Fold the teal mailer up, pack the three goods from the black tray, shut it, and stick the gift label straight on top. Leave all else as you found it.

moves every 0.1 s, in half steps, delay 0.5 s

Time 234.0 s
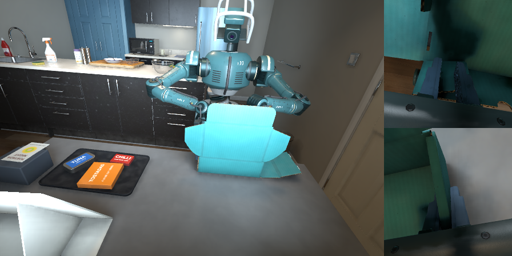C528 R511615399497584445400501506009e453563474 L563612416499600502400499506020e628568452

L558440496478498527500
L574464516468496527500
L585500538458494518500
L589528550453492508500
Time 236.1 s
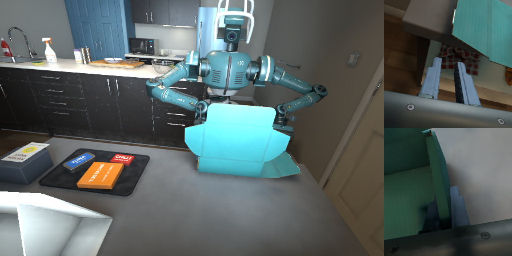C528 R511615399497584445400501506009e453563474 L610620424490562422401492507020e680565500

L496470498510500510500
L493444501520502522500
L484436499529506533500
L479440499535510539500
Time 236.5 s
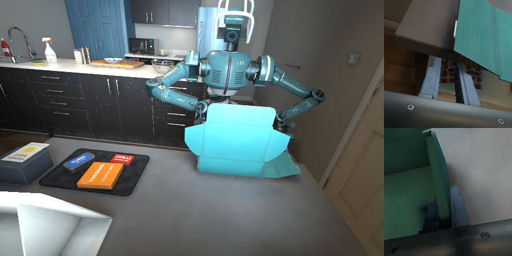C528 R511615399497584445400501506009e453562474 L609622415491556418400494507020e677571497

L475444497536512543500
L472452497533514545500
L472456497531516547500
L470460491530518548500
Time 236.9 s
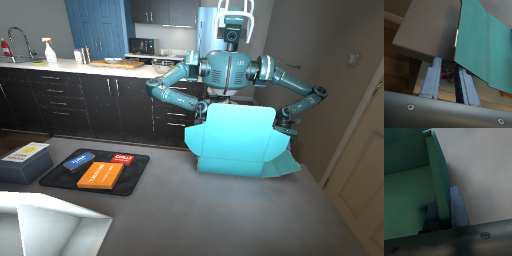C528 R511615399497584445400501507009e453563474 L609616414486561422401485506020e678567496

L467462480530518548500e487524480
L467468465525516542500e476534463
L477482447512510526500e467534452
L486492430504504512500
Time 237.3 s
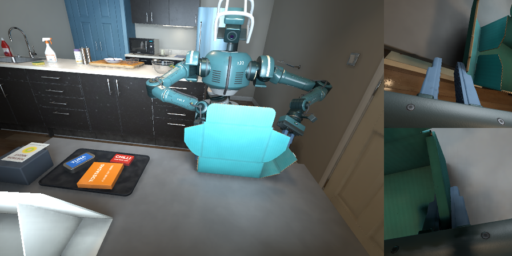C528 R511615399496584445400501507009e453563473 L603604414456570444413451507020e681558496

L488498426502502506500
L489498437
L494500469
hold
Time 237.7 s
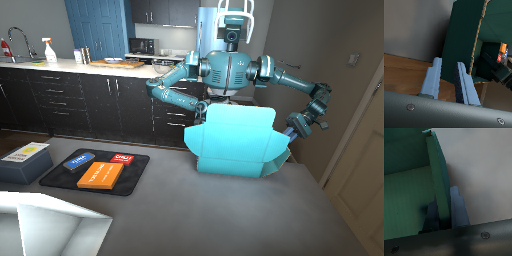C528 R511615399496584446400501507009e453563473 L597597408430561464433425504020e678561492

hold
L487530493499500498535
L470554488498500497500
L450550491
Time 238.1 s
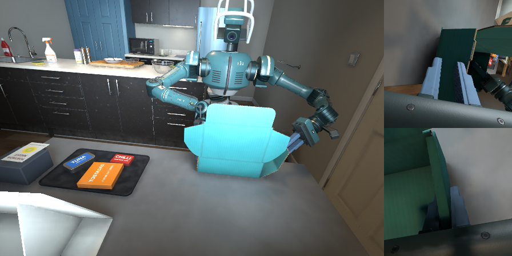C528 R511615399496584446400500507009e453563473 L594596395426558466437423504020e670567481

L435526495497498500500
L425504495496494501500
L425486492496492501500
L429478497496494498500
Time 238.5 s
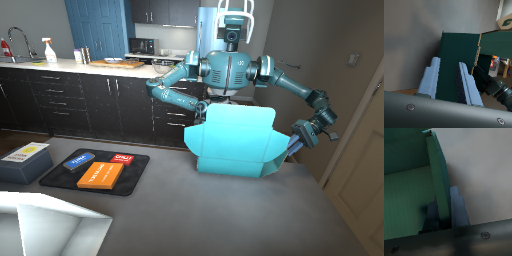C528 R511615399496584445400500507009e453563473 L593600394427559465436423505029e669568479

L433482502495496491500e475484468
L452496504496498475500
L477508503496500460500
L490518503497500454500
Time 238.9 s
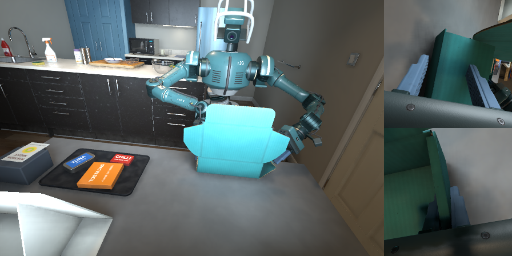C528 R511615399496584446400500508009e453563473 L579604392428557462436423505055e663572475

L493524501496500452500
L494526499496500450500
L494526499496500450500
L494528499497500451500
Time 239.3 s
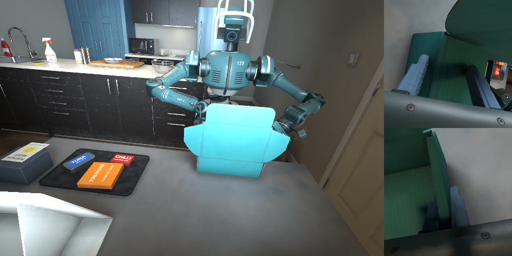C528 R511615399496584445400500507009e453563474 L567601392436565458427432506055e657569468

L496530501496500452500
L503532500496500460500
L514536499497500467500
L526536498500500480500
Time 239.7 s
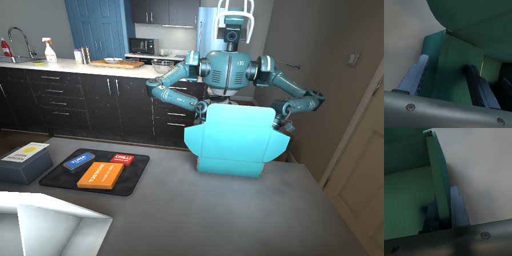C528 R511615399497584445400500507009e453563474 L566605392463582456408462507055e649565460

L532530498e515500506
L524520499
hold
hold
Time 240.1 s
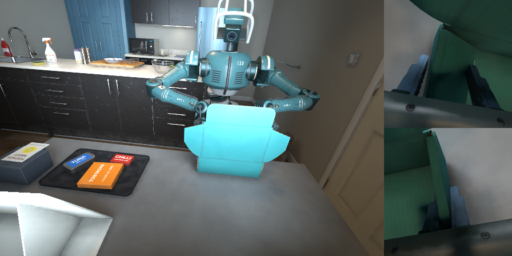C528 R511615399497584446400500507009e453563473 L566611392490588453401493508055e638562454

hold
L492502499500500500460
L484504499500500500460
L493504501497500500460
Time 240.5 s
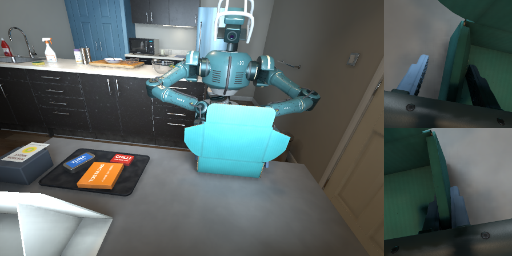C528 R511615399497584445400500507009e453563474 L571616392495588453400499508055e639562454

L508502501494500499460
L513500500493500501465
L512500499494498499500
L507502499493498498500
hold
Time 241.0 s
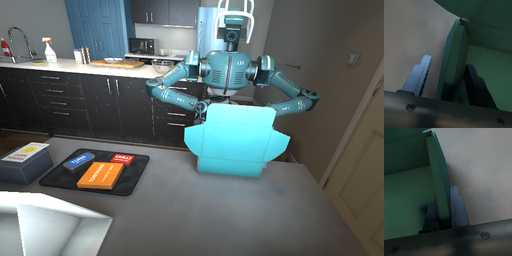C528 R511615399497584445400500507009e453563474 L569616392495588453400499508044e637563454

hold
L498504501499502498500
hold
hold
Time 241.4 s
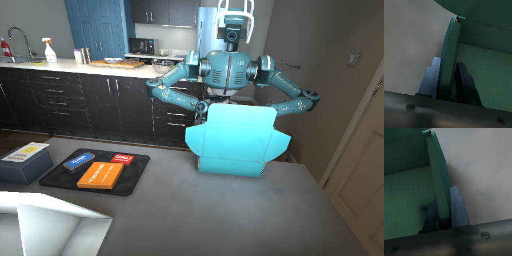C528 R512615399497584445400501506009e453563473 L570616393494586450400498508021e639563455

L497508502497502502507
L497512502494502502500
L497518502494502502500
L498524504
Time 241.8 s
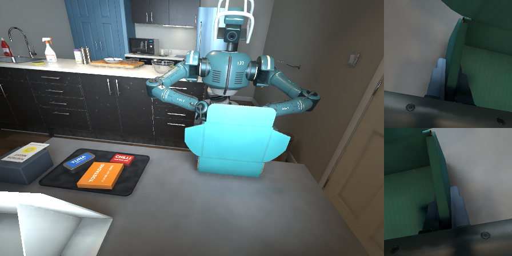C528 R511615399497584445400501507009e453563473 L570616392496585447400500507009e640563455

L498528504
L498534504
L498534504
hold
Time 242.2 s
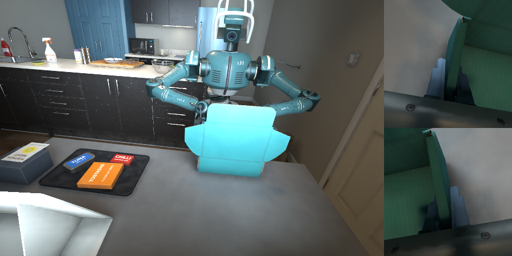C528 R511615399497584445400501507009e453563473 L570616392496584445400500507010e640564455

hold
hold
L498520504498502501490
L498512504
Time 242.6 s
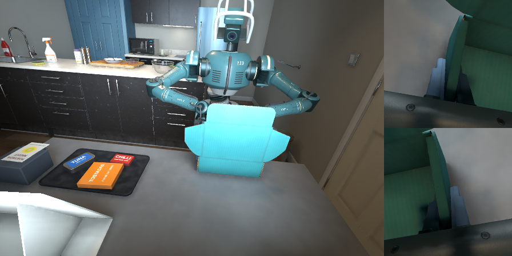C528 R511615399497584446400501507009e453563473 L570617392496583445400499507010e640564455

L497506502
L497502502
hold
hold
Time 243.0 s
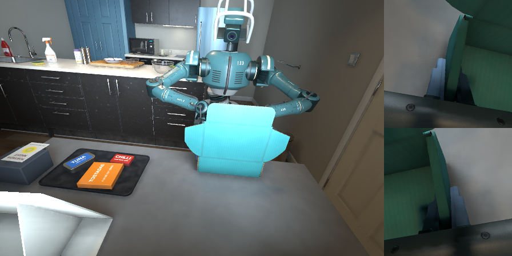C528 R511615399497584446400501507009e453563473 L570617392496584445400499507010e640565455

hold
L497502502498502501507
L497504502
L496510501
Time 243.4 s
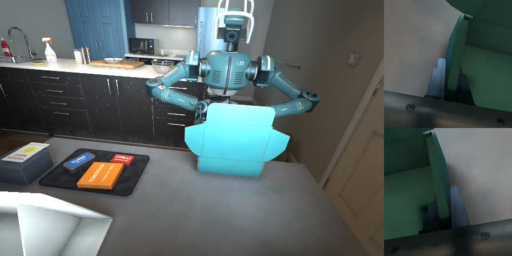C528 R511615399497584445400501507009e453563474 L570617393496584445400500507010e640565455

L497516500
L497524500
L497530500
hold
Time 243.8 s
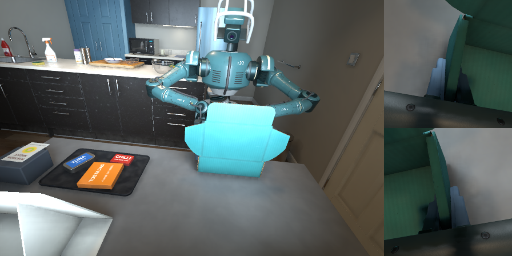C528 R511615399497583445400501506009e453563474 L570617393496583445400500507010e640565456

L498530501
hold
hold
R499500496 L498518501498502501490
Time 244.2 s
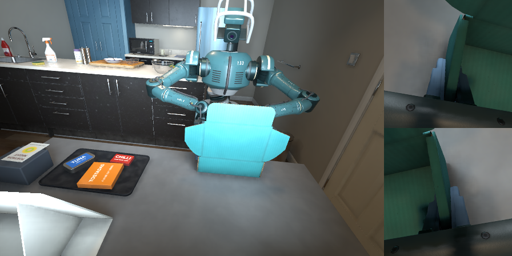C528 R511615399497584446400501507009e453563473 L570617393496584445400499507010e640565456

R495498494 L494506499
R478498482 L478504484e480496490
R458498469497500502500 L458502469497504502500
R452500464498502501500 L449502461
R455502464 L452502461
R473500478 L469502476498504501500
R489500493
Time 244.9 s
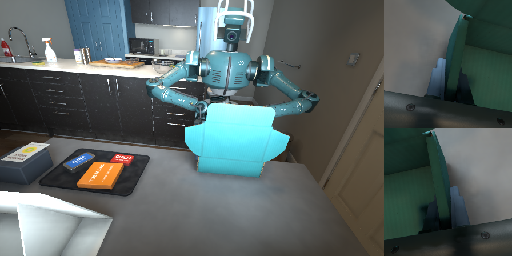C528 R511615399497584446400501506009e453563474 L570617393496584446400500507010e640565455

hold
hold
hold
hold
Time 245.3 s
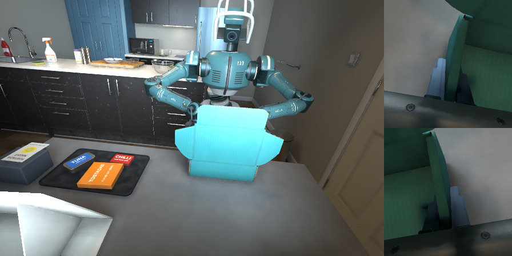C528 R502615392497584445400501507009e451562475 L561617386496584446400500507009e629564452

hold
R502502499
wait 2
R502500499498500501517 L497502500497502502517
hold
R500502500 L500504500498502501500
hold
R500484503 L502486503
